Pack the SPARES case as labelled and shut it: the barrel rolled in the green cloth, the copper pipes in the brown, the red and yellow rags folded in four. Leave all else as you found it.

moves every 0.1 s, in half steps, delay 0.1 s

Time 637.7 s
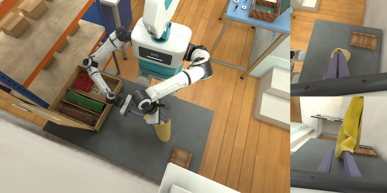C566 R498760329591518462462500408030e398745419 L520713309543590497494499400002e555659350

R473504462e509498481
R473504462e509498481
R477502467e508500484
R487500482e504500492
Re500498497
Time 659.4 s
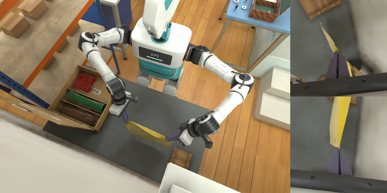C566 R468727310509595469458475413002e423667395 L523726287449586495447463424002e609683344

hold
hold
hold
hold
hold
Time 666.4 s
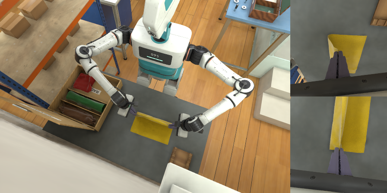C566 R475776337528596499465509407002e410688393 L532776315464591519482513403002e617695345

R493524476502498496500 L493524476510482493500
R493524476504498495500 L494524477511480492500
R491524474505498497500 L491524477510480490500
R493522476505498497500 L492522479509480491500
R491520477503498498500 L495522479507482493500
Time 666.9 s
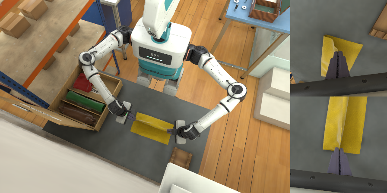C566 R473782330531595504467515407002e412696389 L530782309468592522501524403002e608697339

R492520479503498498500 L495520479508482494500
R494520477503500498500 L492520479509482491500
R492522479505500497500 L493522480509482491500
R492520479505498497500 L493518480507484493500
R495512486 L496512488504490495500
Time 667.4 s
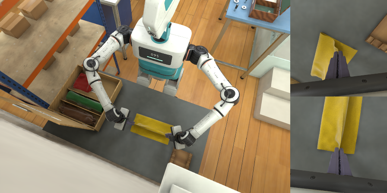C566 R471788324534594508468520407002e416703385 L528788303470592525520531407002e600699335

hold
hold
hold
hold
R497504492502500499500 L499504491503500500500
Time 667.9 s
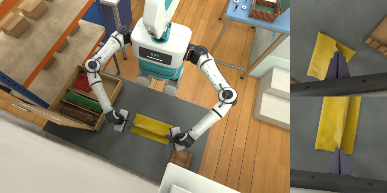C566 R470789323535593508469520407002e418705383 L528789302471592525523532408002e598700334

R495508486 L497508485504498499500
R494512485502500499500 L496512483506498498500
R494512485502500499500 L497510482503498498500
R493510483503498500500 L497510482503498498500
R494510485503498500524 L497510482504498499524
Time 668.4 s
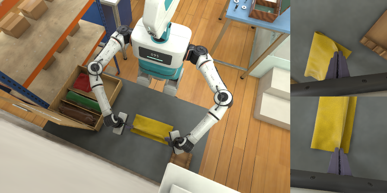C566 R469791319536593510469522408002e421708381 L527791298471592528524535410002e593703333

R497508490502500499500
hold
hold
hold
hold
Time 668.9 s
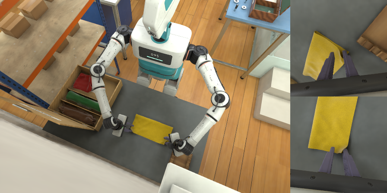C566 R468793317536593511469523408026e424711380 L527792297471591529525537410026e590705332

hold
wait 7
R498490501 L499492498
R497482500 L500484497
R497478500 L502478499
R497478500 L503478498
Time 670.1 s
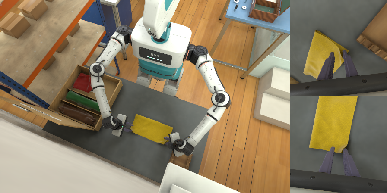C566 R468790317536593511469523408026e424710380 L527790296471591529525537410026e590704332

R493472497 L505474497
R489468498 L507466493
R486464498 L509464491
R486464500500498500500 L509466491500502500503
R481474508496490501500 L507476500494514502500
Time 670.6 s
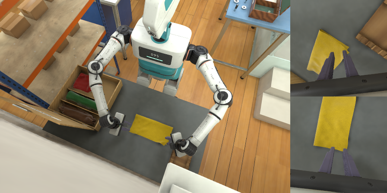C566 R465782317536593511469523408026e422706381 L528782295471591529525537410026e591700332

R479484519491480501503e474476516 L506488505490528503505
R476486525490474503500 L503494508488534504500
R475486523490474503500 L503494508487534506508
R475486523490474503500 L505494507487534506500e508486504
R476486525490474503505 L505494507486534505500e508486504
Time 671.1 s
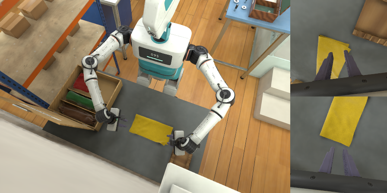C566 R459777322532594510488514402029e416700385 L530778296475593527498527404034e593698333

R474486526490474500500 L502492506486534505500
R475488523490474500500 L503492505486534505505
R475486523490474503500 L505492507488534504500
R476486525490476503500 L505494507489534505500
R475486523490476503500 L505494507487534506500
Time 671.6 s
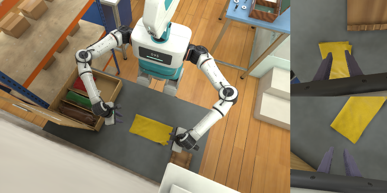C566 R452773329528596507513503401031e407696393 L531776298479595523466515407039e596695334

R476486522491474501503 L505494507486534505505
R477486523491474501500 L503492505486532505500
R475486523490474503504 L502492506489532505500
R475486523490474503500 L503494508489534505500
R475486523491476501500 L503494508488534504500
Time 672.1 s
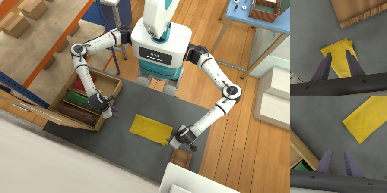C566 R445769335525597503537493407035e400694401 L532775299480596518437502422044e600695336

R476486525491476501500 L503498505488534504500
R476486525490474503500 L502502506490536503503
R476486522490474503500 L500506507493536500500
R476486522488474501504 L500506507493536500500
R475488523488474501500 L500504507491536501500
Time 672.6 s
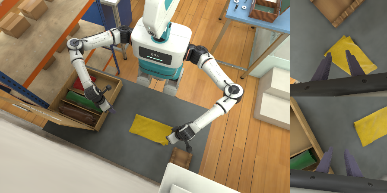C566 R439765342523597499558485420035e394694410 L532775301483598514415493448047e602695337

R476486525491476501505 L500504507490534500500
R476486522491476501500 L501504504490534500500e497496500
R476486522490474503500e485494535 L501504504493536500500
R476486525490474503500 L501504504493536500500
R476486525490476503500 L500504507491536501500
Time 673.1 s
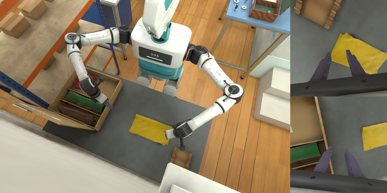C566 R432762348522597494576479438040e389694420 L532776303487599511403490480047e602695337

R476486522491476501500 L500504507491536501500
R478486521491476501503 L499504506491536501500
R486492512494484502500 L499506506491536501500
L501504504490534500500
R500500500 L502504506492534499500
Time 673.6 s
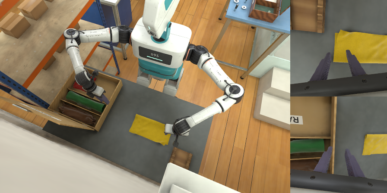C566 R427759353522597491586476455040e385695430 L532777305489599507402489516047e603695337

R500500500502500499503 L499504506493534500500
L500502503496522501500
hold
L500500500
hold
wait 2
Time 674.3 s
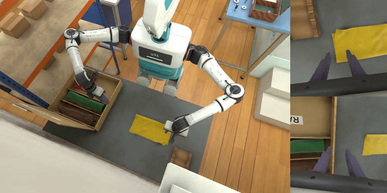C566 R427759353523597491586476455043e386695429 L532778305490599504407490535047e604696337

L498522501
L498546501500502500500e495510496
L498556501
R500500500 L497550500500502500500
L498538501
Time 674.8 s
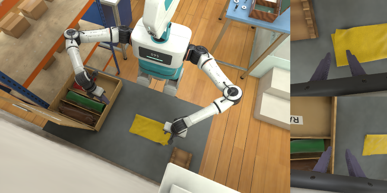C566 R427759353523597491586476455043e386695429 L532787306491599504407490536047e602698336

L500524500
L500516500498500501500
L500516500
L500516500
L500514500
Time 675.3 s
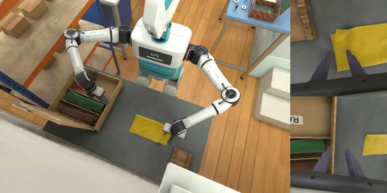C566 R427759353523597491586476455043e386695429 L532793306490599504407490536047e601701336

L500510500
hold
hold
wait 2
L500504500
L500506500
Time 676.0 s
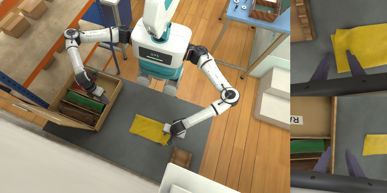C566 R427759353523597491586476455043e386695429 L532795305490599504407490536047e601702335

L500506500
L498506501
hold
L498506501501500502493
L497506502
L492506503501500502487
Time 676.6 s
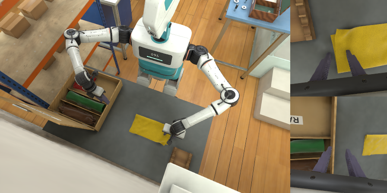C566 R427759353523597491586476455043e386695429 L532795305491599504407490536047e601702335

L491506504
L489504505501500502484
L489504505
L491504504501500502494
L491504504
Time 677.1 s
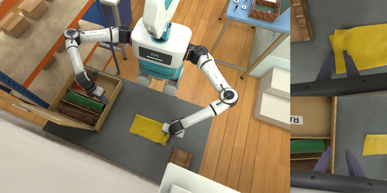C566 R427759353523597491586476455043e386695429 L530796306491600504407490536023e599702335

L493504505501502502492
L491504504
L491504504501500502492
L489504505501500502492
L493506505500500500495
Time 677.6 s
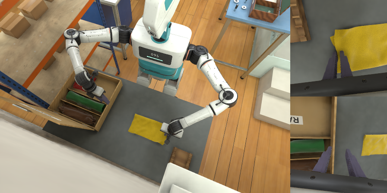C566 R427759353523597491586476455043e386695429 L528796307490599504407490536010e598702334

L495506503500500500495
L497506502500500500495
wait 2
L502508503
L502506503
hold
